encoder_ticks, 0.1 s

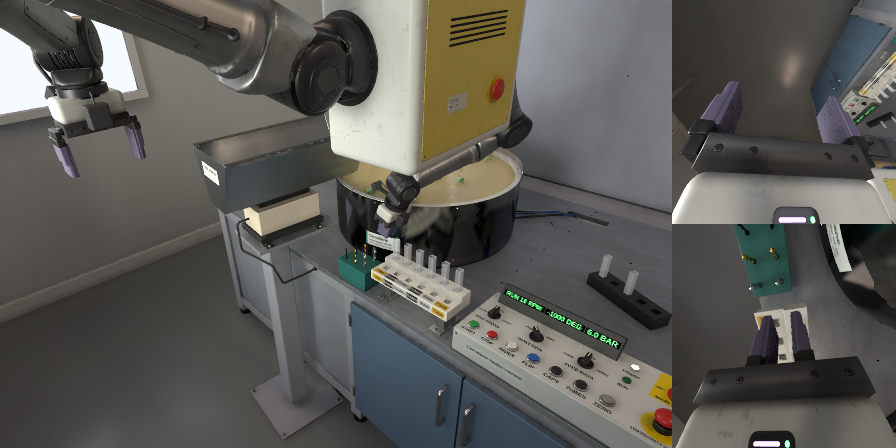R joints 7 50 -66 114 6 -65 -106, 289 -243 211, 34 -2 -94, -5 -100 0, 19. L joints 10 117 -19 132 106 -67 32, 313 437 634, 0 0 -100, 0 -100 0, 94. Torso joints 605. Base. Camera -438 622 858, 65 -59 -48, -69 -72 -6
2129,2616,1302,3350,2120,1311,846,19,2164,3379,1829,3553,3250,1285,2413,94,605,0,0,2048

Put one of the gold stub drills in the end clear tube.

2255,2564,1297,3218,2375,1286,703,19,2166,3379,1828,3553,3250,1285,2412,94,605,0,0,2048
